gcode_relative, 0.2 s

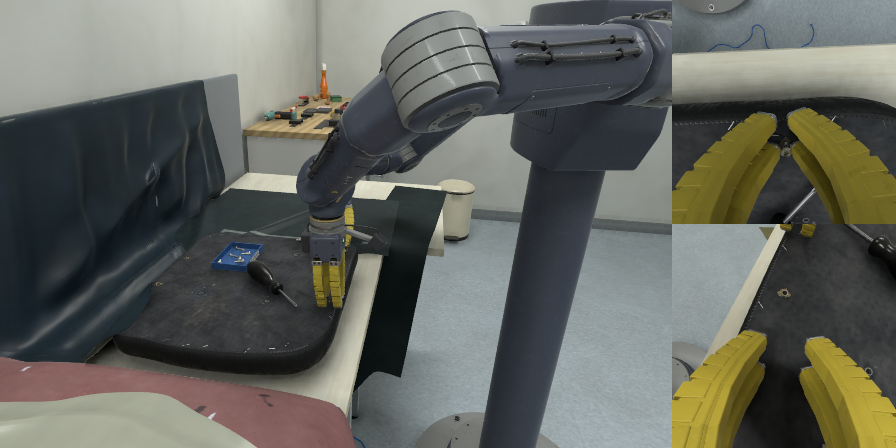R 521 3 95, 1 77 -64, 100 1 2, 31. L 529 208 84, -5 1 -100, 17 99 0, 9. Camera 548 957 563, -3 -92 -39, -100 3 1

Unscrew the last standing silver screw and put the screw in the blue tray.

T1 G91 G1 X0.0 Y0.0 Z0.0 A0.0 B0.0 C0.0 S29.9
T2 G91 G1 X0.3 Y-0.2 Z0.2 A-0.1 B0.0 C-0.3 S0.3
